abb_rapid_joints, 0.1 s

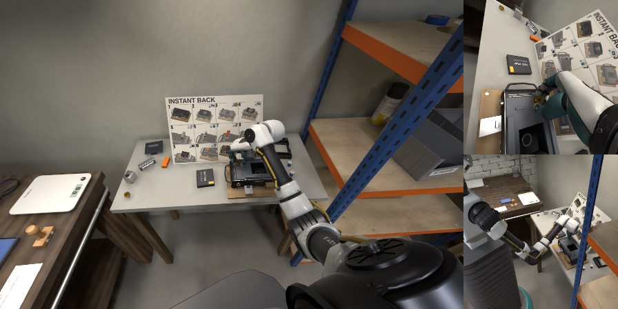R joints 22 21 94 41 -84 -29, 529 -296 941, 0 0 -100, 83 56 0, 13, tips 15 32 124, 24 61 125, 5 61 125, -9 40 60, -21 39 54. Torso joints 433. Base. Head -26 46. Camera 65 -40 1537, 63 -30 -72, -44 -90 0
MoveAbsJ [22.3,21.3,93.7,40.7,-83.6,-29.4], vmax, fine, tool0;
g_MoveTo 13.2;
Set_thumb [15.0,32.4,123.7];
Set_index [23.6,60.5,125.2];
Set_middle [5.5,60.7,125.3];
Set_ring [-9.4,39.9,59.6];
Set_little [-20.9,39.0,54.0];
Set_torso [432.6];
Set_base [0.0,0.0,0.0];
Set_head [-25.8,45.7];

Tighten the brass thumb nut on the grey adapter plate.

MoveAbsJ [18.3,14.0,98.9,17.1,-79.9,-3.7], vmax, fine, tool0;
g_MoveTo 0.0;
Set_thumb [16.3,45.7,119.3];
Set_index [22.1,52.9,122.7];
Set_middle [5.4,53.6,122.6];
Set_ring [-9.9,40.5,57.8];
Set_little [-20.8,40.0,52.4];
Set_base [0.1,0.1,0.0];
